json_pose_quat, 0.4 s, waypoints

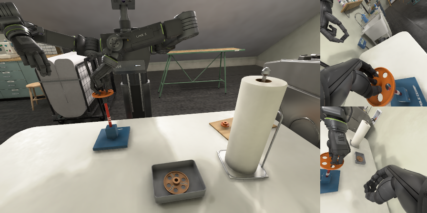R 511 -237 380, 0 0 -100, 65 76 0, 19, tips 13 23 105, 20 56 106, 5 53 105, -9 36 47, -18 35 43. L 420 -88 269, 0 0 -100, -49 87 0, 18, tips 12 -22 105, 20 -53 105, 5 -53 105, -9 -36 47, -18 -35 43. Base. Camera 1041 133 487, -89 4 -45, 7 100 -4
{"right": {"position": [0.511, -0.237, 0.380], "rotation": [0.002, 0.344, 0.939, -0.002], "gripper": 0.019, "thumb": [0.013, 0.023, 0.105], "index": [0.020, 0.056, 0.106], "middle": [0.005, 0.053, 0.105], "ring": [-0.009, 0.036, 0.047], "little": [-0.018, 0.035, 0.043]}, "left": {"position": [0.420, -0.088, 0.269], "rotation": [0.000, -0.254, 0.967, 0.002], "gripper": 0.018, "thumb": [0.012, -0.022, 0.105], "index": [0.020, -0.053, 0.105], "middle": [0.005, -0.053, 0.105], "ring": [-0.009, -0.036, 0.047], "little": [-0.018, -0.035, 0.043]}, "base": [0.000, 0.000, 0.000]}

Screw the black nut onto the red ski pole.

{"right": {"position": [0.510, -0.237, 0.381], "rotation": [0.002, 0.343, 0.939, -0.002], "gripper": 0.003, "thumb": [0.014, 0.033, 0.103], "index": [0.018, 0.047, 0.103], "middle": [0.006, 0.052, 0.105]}, "left": {"position": [0.419, -0.088, 0.265], "rotation": [0.002, -0.254, 0.967, 0.001], "gripper": 0.004, "thumb": [0.014, -0.038, 0.100], "index": [0.019, -0.047, 0.103], "middle": [0.005, -0.047, 0.102], "ring": [-0.009, -0.035, 0.047]}}
